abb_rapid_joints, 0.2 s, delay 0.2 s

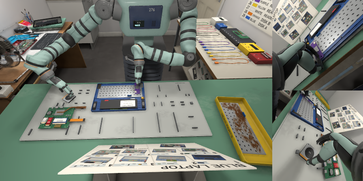R joints 16 58 6 82 120 -99 -36, 447 -450 49, 1 1 -100, 49 87 1, 65, tips 12 0 105, 18 78 106, 4 78 105. L joints 54 13 -77 113 64 -139 148, 342 -53 15, 0 0 -100, -100 -3 0, 3, tips 14 -27 90, 15 -48 91, 5 -38 53. Torso joints 240. Base. Camera 928 -59 581, -68 -1 -73, 1 100 -1
T_ROB_R: MoveAbsJ [15.9,57.6,5.6,82.0,120.1,-98.7,-35.7], vmax, fine, tool0;
T_ROB_R: g_MoveTo 65.3;
T_ROB_R: Set_thumb [12.5,0.2,104.7];
T_ROB_R: Set_index [17.8,77.9,105.9];
T_ROB_R: Set_middle [3.7,78.2,105.2];
T_ROB_L: MoveAbsJ [54.3,12.9,-76.6,113.2,63.6,-138.6,148.1], vmax, fine, tool0;
T_ROB_L: g_MoveTo 3.4;
T_ROB_L: Set_thumb [14.4,-26.6,90.4];
T_ROB_L: Set_index [15.4,-47.6,91.4];
T_ROB_L: Set_middle [5.5,-37.7,53.2];
Set_torso [240.5];
Set_base [0.0,0.0,0.0];

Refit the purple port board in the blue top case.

T_ROB_R: g_MoveTo 65.0;
T_ROB_R: Set_thumb [12.5,0.3,104.8];
T_ROB_R: Set_index [17.8,78.1,105.8];
T_ROB_R: Set_middle [3.7,77.8,104.9];
T_ROB_L: MoveAbsJ [54.6,12.8,-76.6,112.7,63.3,-137.9,147.6], vmax, fine, tool0;
T_ROB_L: g_MoveTo 0.0;
T_ROB_L: Set_thumb [15.4,-32.6,87.7];
T_ROB_L: Set_index [16.4,-41.7,87.7];
T_ROB_L: Set_middle [5.5,-37.7,53.1];
